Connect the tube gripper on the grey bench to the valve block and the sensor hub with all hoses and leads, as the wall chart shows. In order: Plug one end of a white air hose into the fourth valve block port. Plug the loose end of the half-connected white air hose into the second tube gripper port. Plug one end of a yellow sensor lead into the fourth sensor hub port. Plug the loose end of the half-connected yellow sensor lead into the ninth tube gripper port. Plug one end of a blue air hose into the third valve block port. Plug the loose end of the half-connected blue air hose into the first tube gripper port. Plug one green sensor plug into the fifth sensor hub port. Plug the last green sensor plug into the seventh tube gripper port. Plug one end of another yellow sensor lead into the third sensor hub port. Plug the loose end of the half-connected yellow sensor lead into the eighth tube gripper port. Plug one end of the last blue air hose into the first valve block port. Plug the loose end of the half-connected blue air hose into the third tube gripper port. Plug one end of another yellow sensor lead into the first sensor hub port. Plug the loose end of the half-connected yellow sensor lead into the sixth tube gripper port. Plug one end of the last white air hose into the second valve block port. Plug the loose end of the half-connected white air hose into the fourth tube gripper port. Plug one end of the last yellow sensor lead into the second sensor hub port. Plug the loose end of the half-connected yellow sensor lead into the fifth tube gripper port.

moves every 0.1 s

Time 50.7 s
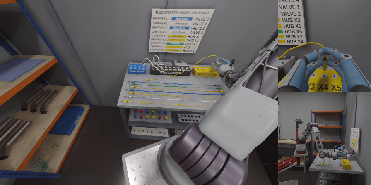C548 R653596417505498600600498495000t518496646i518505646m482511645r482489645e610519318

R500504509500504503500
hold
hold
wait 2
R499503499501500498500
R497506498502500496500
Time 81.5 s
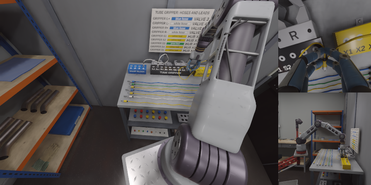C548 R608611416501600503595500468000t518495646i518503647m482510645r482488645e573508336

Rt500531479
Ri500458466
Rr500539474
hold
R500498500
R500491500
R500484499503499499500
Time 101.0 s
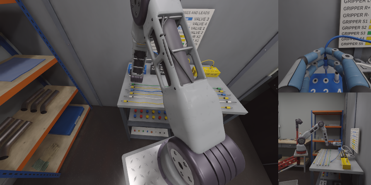C548 R501592428506497600600501494000t518494647i518508646m482514645r482492645e509506334

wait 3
R500502501
R499505501500500501500
R499511501
R500514501
R500512501
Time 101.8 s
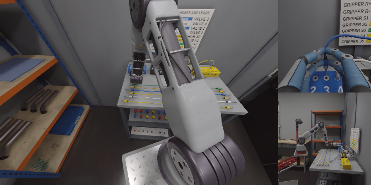C548 R500596429507497600600502494000t518494647i518508646m482514645r482492645e508509337

R500508500
R500508499
R500509500
R500506500
hold
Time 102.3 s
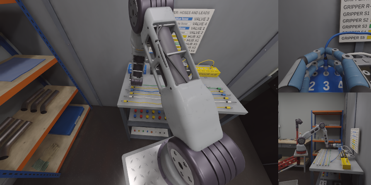C548 R500600429507497600600501494000t518494647i518508646m482514645r482492645e508512339

hold
hold
R500505500
R500511500
R500514500
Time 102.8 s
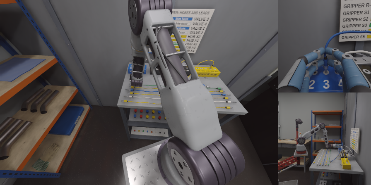C548 R500602429507497600600501493000t518494647i518508646m482514645r482492645e507513340

R500516500
R500515500
R500518500
R501520500
R501516500
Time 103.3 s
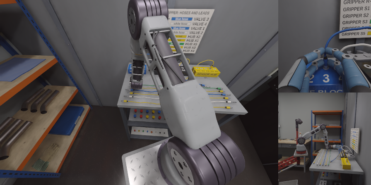C548 R500606429507496600600502494000t518494647i518508646m482514645r482492645e506518343

hold
hold
R500510500
R500505500
R500501501
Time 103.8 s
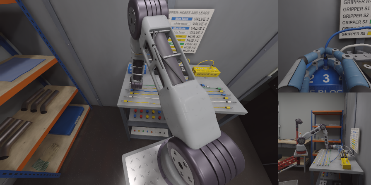C548 R500606429507496600600501493000t518494647i518508646m482514645r482492645e506517342

R501498501
hold
hold
R500499500
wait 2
Rt500529481i500461472m500462476r500538474
Rt500514490i500477486m500476488r500522487
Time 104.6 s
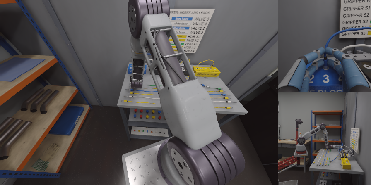C548 R500605428507497600600502494000t518494647i518508646m482514645r482491645e506516342

R500500499t500490498i500505498m500501498r500495498
Rt500476500i500522501m500517501r500479501
R499500498t500474500i500526501m500520501r500477501
R499500495t500482501i500523501m500518502r500479501
R500499486498499499500t500495500i500509500m500513501r500491500
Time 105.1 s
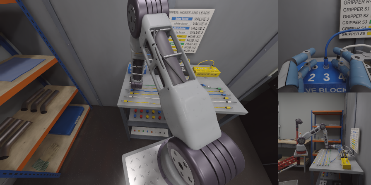C548 R500605427506497600600501494048t518468646i518532646m482528646r482468646e506516341

R501498476495499499500i500501500m500511501r500499500
R502494464494503503500m500506501
R504490456493509510500m500499500
R511487458495517519500m500496500
R519486466498524526500
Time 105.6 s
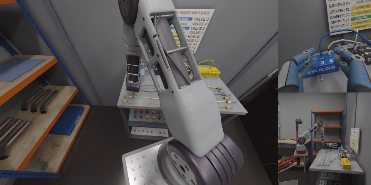C548 R504601408521509597596518478047t518469646i518531646m482533646r482469646e502504330

R525488475502529529500m500497500
R528488481505530530500
R530490486507530529500
R531491488508530529500
R532493490509531528500
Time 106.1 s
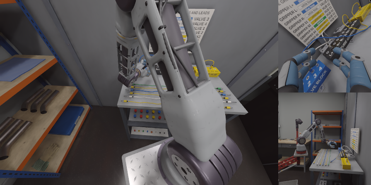C548 R520596399559521578553563443046t518469646i518531646m482531647r482469646e502496320

R532493492510531528500
R533494494512530527500
R534494494513530526500
R534496495513531524500
R534495495513531524500
